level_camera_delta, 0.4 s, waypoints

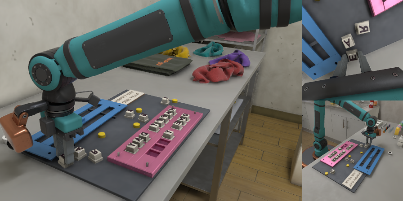R -200 402 566, 0 100 0, 74 0 -67, 30. Camera 437, 1 40 92, 100 -4 0

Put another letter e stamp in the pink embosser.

R500505500500500500500
